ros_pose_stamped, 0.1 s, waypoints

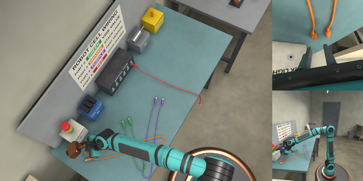R 737 173 874, 51 44 -74, -65 76 0, 32. Camera 236 185 2381, 26 -28 -92, -87 -48 -10
pose: {position: {x: 0.7369, y: 0.1731, z: 0.8739}, orientation: {x: -0.324, y: 0.876, z: 0.125, w: 0.336}}
gripper: {position: 0.0323}

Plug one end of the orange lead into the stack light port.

pose: {position: {x: 0.7355, y: 0.1685, z: 0.8485}, orientation: {x: -0.318, y: 0.878, z: 0.123, w: 0.336}}
